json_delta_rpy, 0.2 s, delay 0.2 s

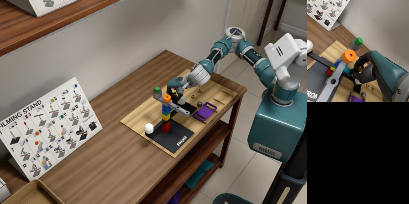R 493 -46 199, 3 -6 -100, 98 -18 4, 11, tips 15 33 124, 23 60 125, 7 60 125, -10 43 56, -22 42 51. Base. Camera 53 933 1179, 36 -63 -69, -87 -50 1

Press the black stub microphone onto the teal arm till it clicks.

{"arm": {"position": {"x": -0.5, "y": -0.1, "z": -4.8}, "grip": 0.00, "thumb": {"thumb_x": 0.7, "thumb_y": 5.3, "thumb_z": -3.8}, "index": {"index_x": 0.1, "index_y": -2.8, "index_z": -1.8}, "middle": {"middle_x": -1.0, "middle_y": -3.1, "middle_z": -1.6}}}
